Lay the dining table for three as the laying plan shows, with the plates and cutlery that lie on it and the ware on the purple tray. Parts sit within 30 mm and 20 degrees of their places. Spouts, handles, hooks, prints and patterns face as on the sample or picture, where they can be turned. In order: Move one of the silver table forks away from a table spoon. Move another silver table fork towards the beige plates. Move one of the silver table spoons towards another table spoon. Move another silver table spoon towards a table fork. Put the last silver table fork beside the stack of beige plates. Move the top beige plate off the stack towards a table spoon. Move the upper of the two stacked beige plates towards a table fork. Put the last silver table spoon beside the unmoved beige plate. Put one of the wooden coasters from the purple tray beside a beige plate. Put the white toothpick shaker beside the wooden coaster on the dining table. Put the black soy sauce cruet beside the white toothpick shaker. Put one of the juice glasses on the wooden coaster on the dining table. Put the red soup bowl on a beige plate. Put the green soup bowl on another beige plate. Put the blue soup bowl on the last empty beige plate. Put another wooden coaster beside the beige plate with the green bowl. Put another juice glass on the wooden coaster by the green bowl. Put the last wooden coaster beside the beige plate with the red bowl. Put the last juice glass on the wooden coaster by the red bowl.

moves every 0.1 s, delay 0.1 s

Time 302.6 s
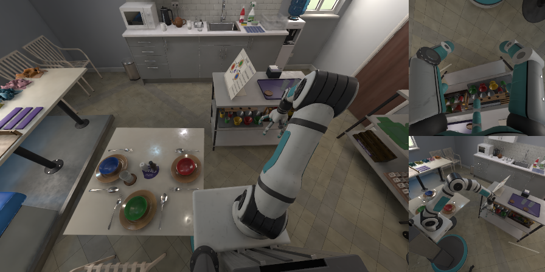C554 R608674397500600500463500593136t500424647i572476647m545561647r455561647l428476647e570553322 E495554

B527487500
B532486500
B536484500
B539482500
B542481500
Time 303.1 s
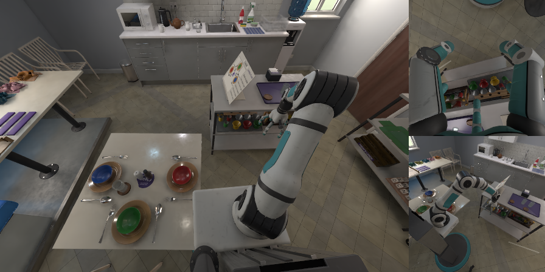C554 R608674396500600500463500593136t500424647i572476647m545561647r455561647l428476647e570553322 E495554

B545479500
B548478500
B551477500
B552476500
B553476500
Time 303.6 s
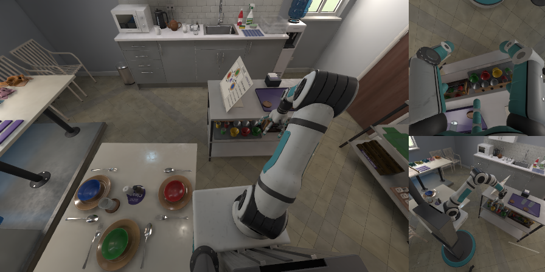C554 R608674396500600500463500593136t500424647i572476647m545561647r455561647l428476647e570553322 E495554

B555475500
B556475500
B555475500
B555475500
B554475500
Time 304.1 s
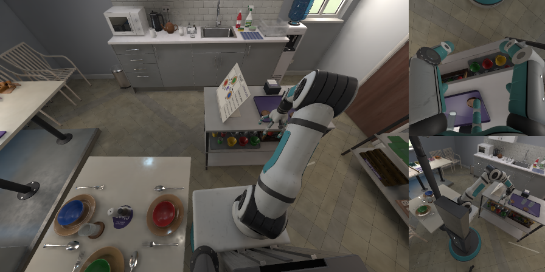C554 R608674396500600500463500593136t500424647i572476647m545561647r455561647l428476647e570553321 E495554

B553476500
B552476500
B550477500
B547478500
B545480500
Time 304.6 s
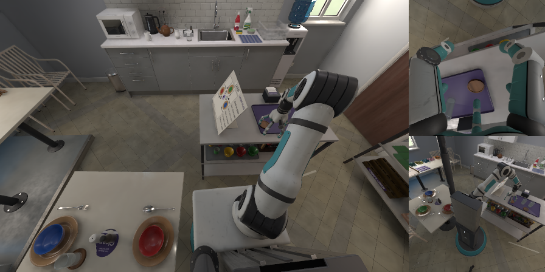C554 R608674396500600500463500593136t500424647i572476647m545561647r455561647l428476647e570553321 E495554

B542481500
B538483500
B534484500
B530486499
B526488499
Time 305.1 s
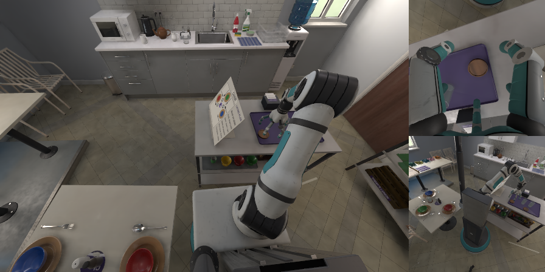C554 R608674396500600500463500593136t500424647i572476647m545561647r455561647l428476647e570553321 E495554

B522490500
B518492501
B513494500
B508497500
hold
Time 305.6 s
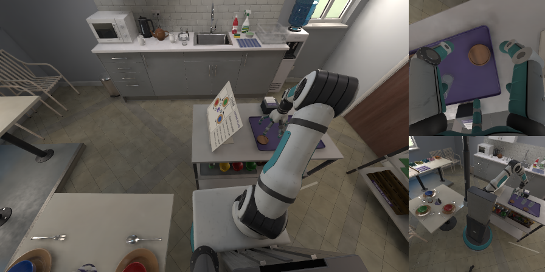C554 R608674396500600500463500593136t500424647i572476647m545561647r455561647l428476647e570553321 E495554

hold
hold
hold
hold
hold
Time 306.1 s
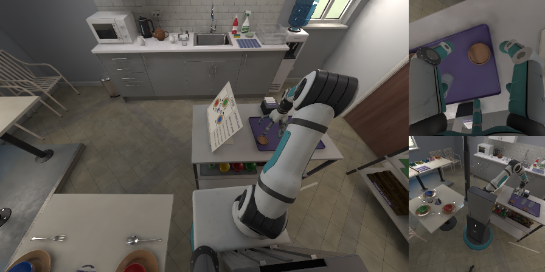C554 R608674396500600500463500593136t500424647i572476647m545561647r455561647l428476647e570553322 E495554

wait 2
Rt500504499i497501500m498497500r502498500l503501500
Rt500507499i494502500m496495500r504495500l507502500
Rt500510500i491503500m494492500r506492500l509503500
Rt500509500i490504500m493491500r506491500l510504500
Rt500507500i489504500m493491500r507491500l511504500
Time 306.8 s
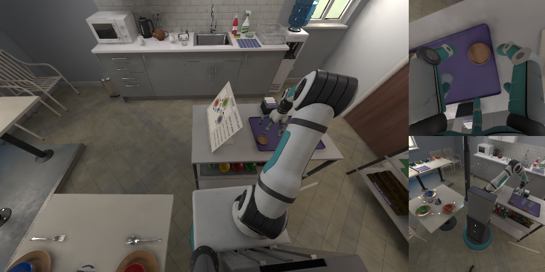C554 R608674396500600500463500593124t500431646i567478647m541556647r459557647l434478647e570553322 E495554

Rt500505500i489504500m493491500r507491500l511504500
Rt500505500i495501500m497496500r503496500l505501500
Rt500506500i495501500m497496500r503496500l504501500
Rt500496500i498501500m499499500r501498500
Rt500501500i491503499m495493499r506492499l508503499
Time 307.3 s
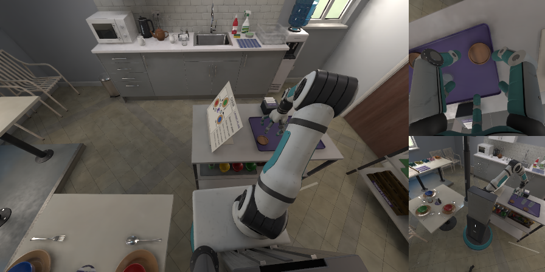C554 R608674396500600500463500593099t500442647i554482647m533546647r467546647l446482647e570553322 E495554

Rt500502500i499501500m499499500r501499500l501500500
Rt500505500l499500500
Rt500501500i501500500m500501500r499501500l499500500
Rt500503500i501499500m501501500r499501500l499500500
Rt500502500m501501500
hold
Ri501500500
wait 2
R503509502
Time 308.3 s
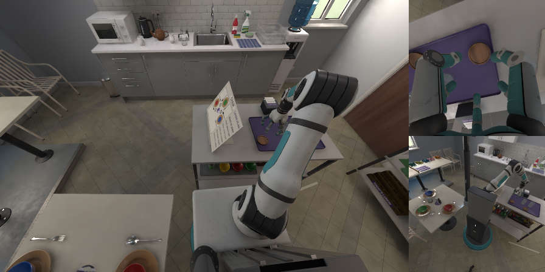C554 R608674396500600500463500593094t500444647i552483646m532544646r468544647l448483646e570553322 E495554

R506519505
R509529508
R511536509
R511539508
R510538507
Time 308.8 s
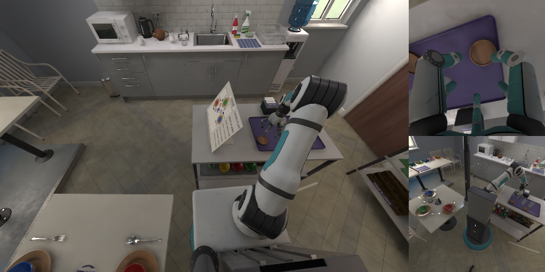C554 R611684399500600500463500593094t500444647i552483646m532544646r468544647l448483646e574562328 E495554

R506534504
R502529501
R499521499
R499514499
R499506499
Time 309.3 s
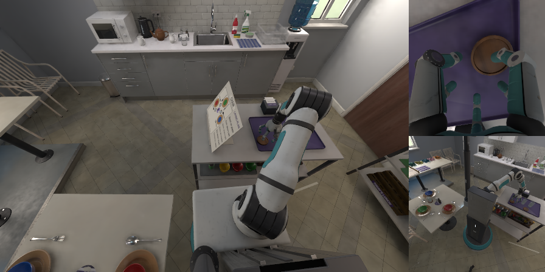C554 R615704402500600500463500593094t500444647i552483646m532544646r468544647l448483646e579574335 E495554

R500501499
hold
hold
R503500497
R507500496i500500501
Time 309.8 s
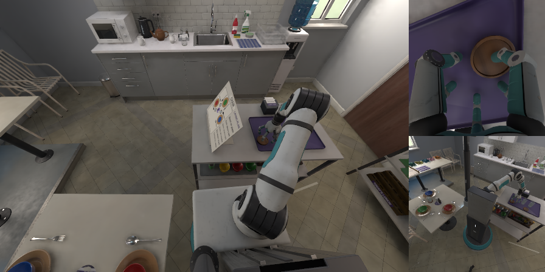C554 R615706402499600500463500593094t500444647i553483646m532544646r468544647l448483646e579575336 E495554

R509500495
R508499495
R504493496
R499485496i499499500
R487483490
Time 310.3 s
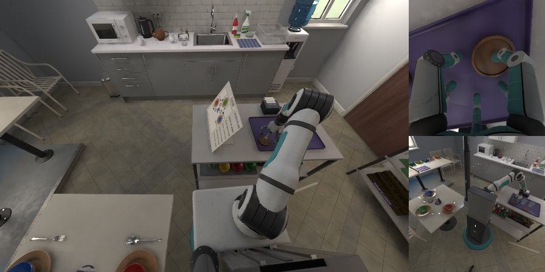C554 R618704400499600500463500593094t500444647i553483647m532544646r468544647l448483646e580574334 E495554

R477486484
R477490484
R483493488
R491497494
hold
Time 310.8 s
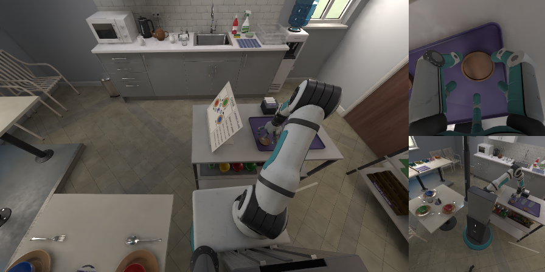C554 R609699394500600500463500593094t500444647i552483647m532544646r468544647l448483646e575565330 E495554

R500499499
hold
R500500498t500499500i502500500m501502500r499502500l498499500
R500507497t500497500i503499500m502503500r498503500l496499500
R500514497
R500516498
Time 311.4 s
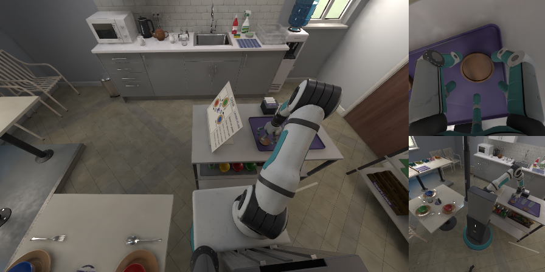C554 R609700394500600500463500593097t500443647i554483647m533546646r467546647l447483646e575565330 E495554

R500515499
R500511499
R499508499
R500504499
R500501499
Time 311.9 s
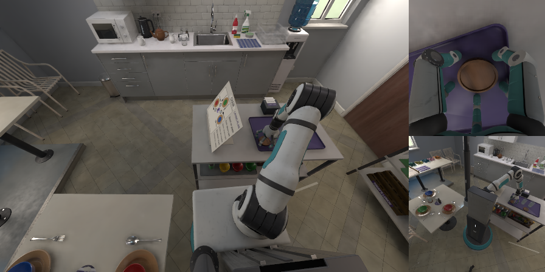C554 R609707393500600500463500593100t500442647i555482647m534547646r466547647l445482646e577569333 E495554

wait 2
Rt500504500i497501500m498497500r502497500l504501500
Rt500507500i493502500m496494500r504494500l507502500
Rt500510500i490503500m494492500r506491500l510503500
Rt500511500i489504500m493491500r507490500l511503500
Rt500511500i489504500m493491500r507490500l511503500
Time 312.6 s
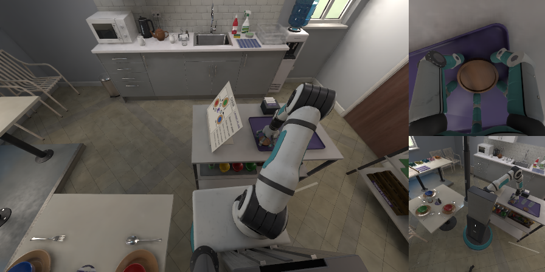C554 R609708393500600500463500593089t500448647i551483647m531542646r469543646l450484646e577569333 E495554

Rt500511500i489504500m493490500r507490500l511503500
Rt500502499i499500500m499498500r501498500l501500500
Rt500505498i494502498m496494498r504494498l505502498
R499496499t500506498m495493498l506502498
R500485499
R500471499
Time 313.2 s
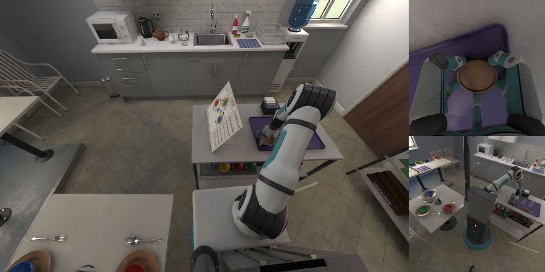C554 R609707393500600500463500593078t500454647i545485647m528538647r472538647l456485646e577569333 E495554

R500460498
R499455499
R499454499
R500460499
R500470499
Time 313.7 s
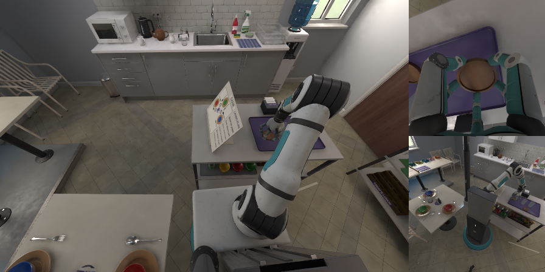C554 R609687393500600500463500593078t500454647i545485646m528538647r472538647l456485646e573557325 E495554

R500481499
hold
hold
hold
hold
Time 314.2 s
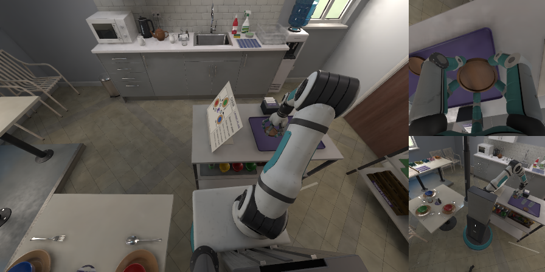C554 R609678393500600500463500593078t500454647i545485646m528538647r472538647l456485646e571554321 E495554

B499500500
B494503500
B484507500
B473512500
Rl506503499 B462517500
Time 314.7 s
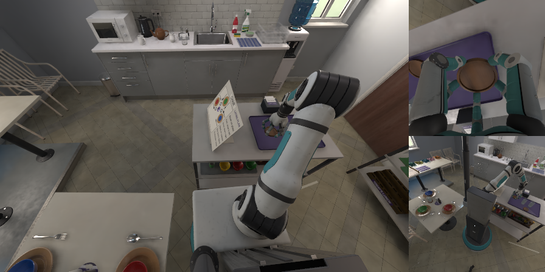C554 R609679392500600500463500593078t500454647i545485646m528538647r472538647l456485646e570554320 E495554

B453520500
B447523500
B444525500
R499499500 B442525500
B443525500
